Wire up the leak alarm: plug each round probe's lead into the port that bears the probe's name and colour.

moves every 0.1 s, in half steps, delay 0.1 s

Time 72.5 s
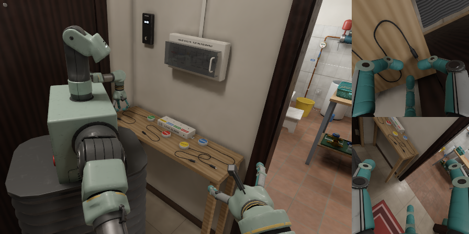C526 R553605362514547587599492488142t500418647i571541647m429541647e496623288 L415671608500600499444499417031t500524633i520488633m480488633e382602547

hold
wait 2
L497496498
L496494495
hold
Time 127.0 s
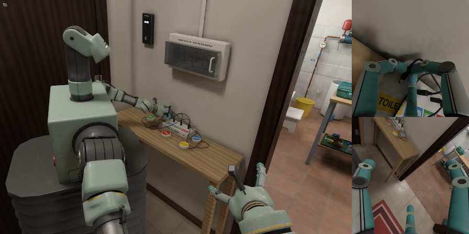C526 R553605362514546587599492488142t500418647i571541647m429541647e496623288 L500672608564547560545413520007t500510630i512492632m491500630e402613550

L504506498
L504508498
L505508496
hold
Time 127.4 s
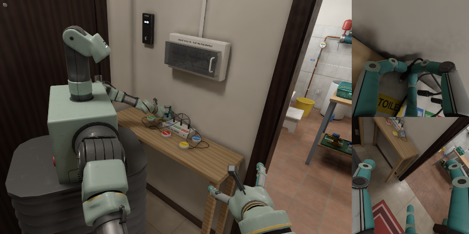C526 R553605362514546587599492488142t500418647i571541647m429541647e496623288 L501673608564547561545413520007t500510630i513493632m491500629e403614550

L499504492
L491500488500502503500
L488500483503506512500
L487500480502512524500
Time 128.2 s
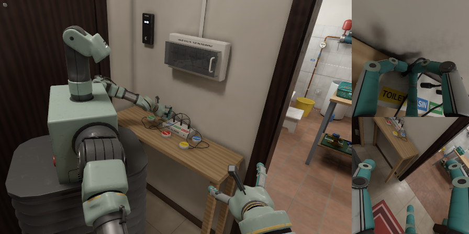C526 R553605362514546587599492488142t500418647i571541647m429541647e496623288 L499672604559559556565425510008t500511631i513493632m491501630e404607552

L492514484502526541500
L494516488501522536500
L496512492499516524500
hold
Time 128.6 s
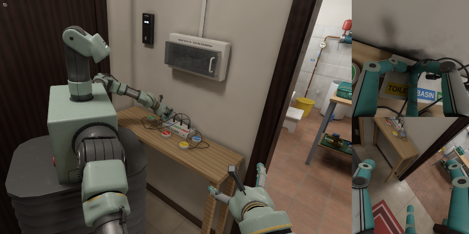C526 R553605362514546587599492488142t500418647i571541647m429541647e496623288 L499673602553569549579439500007t500511630i513493633m491502629e406604553

hold
hold
hold
L493512500493500502500t500491495i482510487m512500492
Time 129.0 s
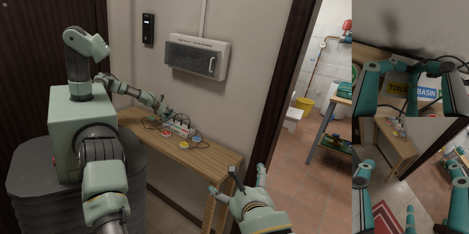C526 R553605362514546587599492488142t500418647i571541647m429541647e496623288 L499673602552570548581441499007t500511630i513493633m491502629e407603553

L493514500489500504500t500486491i476514479m519504485
L494518498491500508500t500485490i475514477m520504483
L495522496494500511500
L495526496495500506500m519504483
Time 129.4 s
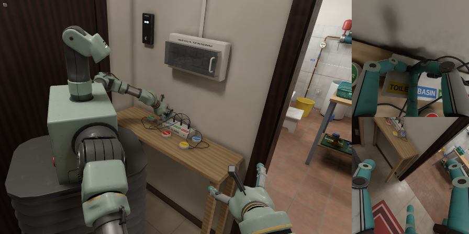C526 R553605362514546587599492488142t500418647i571541647m429541647e496623288 L498673602550573546582443501007t500510630i513493633m492502629e408603553

L494530495493500500500
L492534497488500499500
L494532498484500501500
L494534498490500507500
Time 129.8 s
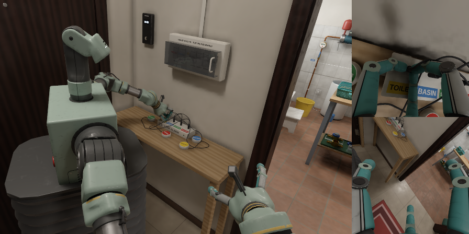C526 R553605361514546587599492488142t500418647i571541647m429541647e496623288 L498675602551575543582443503007t500510629i513492632m492503629e408603553

L495536496494500511500
hold
hold
L495534496498502506500
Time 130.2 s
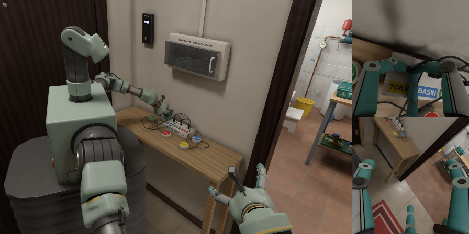C526 R553606361514546588599492488142t500418647i571541647m429541647e496623288 L498675602548577543584445504007t500511629i514493632m492503629e410603553

hold
hold
L495534496496500502500
hold
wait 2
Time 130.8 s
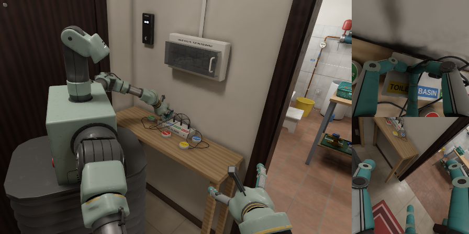C526 R553605361514546588599492488142t500418647i571541647m429541647e496623288 L498675602548576543584446503007t500511629i513493632m492503629e410603553

L497524498t500481486i470517470m524506476
L497514498t500480486i469517469m524508475
L498504499t500487491i476513479m518504484
L498498499t500500499i491505493m503496497
L498494499t500510503i504498500m490489503
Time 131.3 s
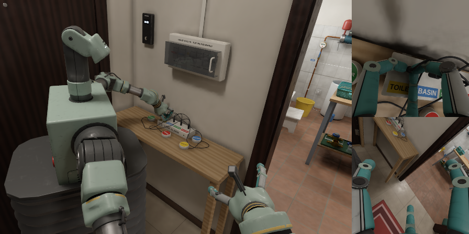C526 R553605362514546587599492488142t500418647i571541647m429541647e496623288 L498675602547577542584447503007t500510629i513492632m492503629e410602553

L498494499t500512504i507497500m487487504
L497490498t500513504i508496501m487485504
L495486496t500510503i506497501m491490503
L492482494i502499501m494492503
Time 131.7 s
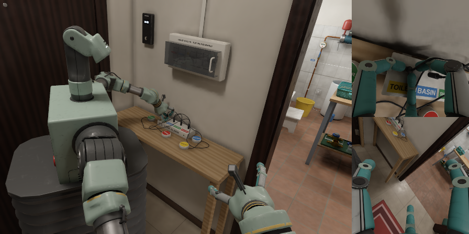C526 R553605362514546587599492488142t500418647i571541647m429541647e496623288 L498674602547578541585447504027t500522632i519489632m482492631e409602553

L487474490t500507501i502499500m493492502
L480460483t500514501i509495502m488491502
L472446474498498499500t500519506i512493507m488494506
L458436459496492499500t500518507m492498506
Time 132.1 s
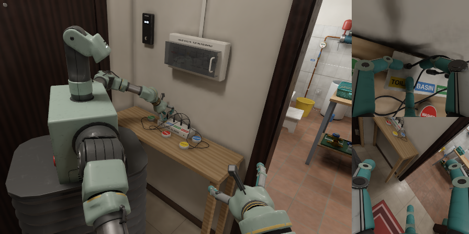C526 R553605362514547587599492488142t500418647i571541647m429541647e496623288 L496670600547578541585447504047t500533634i524486634m472482634e405599553

L446430445491486498500t500511504m497500504
L430432433484480498500t500496500
L421434428478474496500t500491499i501499500
L423440432476470495500
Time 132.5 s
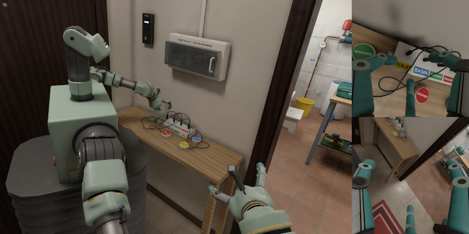C526 R553605362514546587599492488142t500418647i571541647m429541647e496623288 L487659591545580541583446514063t500543639i532482640m467481639e392593552

L430446443478470496500t500497500
L448458459482476497500
L464466475487484498500
L478480486
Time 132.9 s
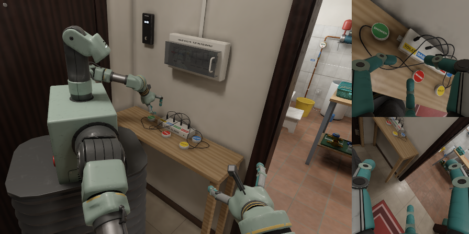C526 R553605362514546587599492488142t500418647i571541647m429541647e496623288 L476650582541583538578447533060t500538639i533481639m467481639e383589549

hold
hold
hold
hold
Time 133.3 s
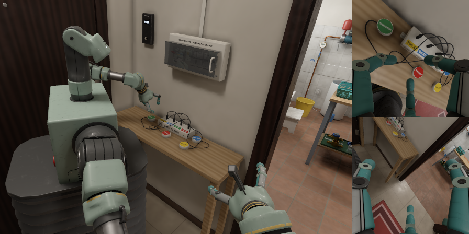C526 R553605362514547587599492488142t500418647i571541647m429541647e496623288 L474649581540584537577447536060t500538639i533481639m467481639e382588548

hold
hold
hold
hold
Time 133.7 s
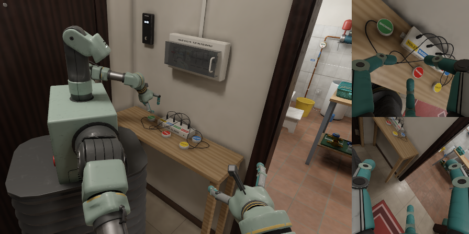C526 R553605362514547587599492488142t500418647i571541647m429541647e496623288 L474648581540584537577447536060t500538639i533481639m467481639e382588548

hold
hold
hold
hold
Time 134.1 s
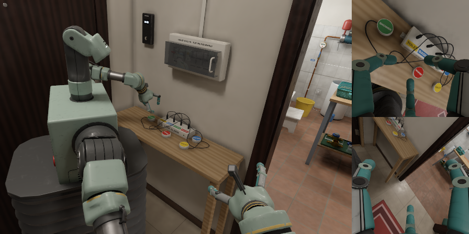C526 R553605362514547587599492488142t500418647i571541647m429541647e496623288 L474649581540584537577447536060t500538639i533481639m467481639e382588548

done
